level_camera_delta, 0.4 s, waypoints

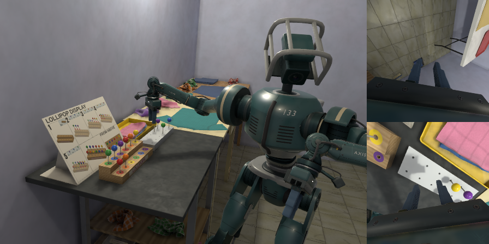R -138 522 1508, 0 100 -1, -46 1 89, 40. L 322 478 668, -38 82 -42, -54 -57 -61, 28. Base. Camera 659, 2 33 94, 100 -7 0

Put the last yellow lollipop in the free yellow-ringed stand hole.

R506512588501500500500 L500500500500500500500 B500500500
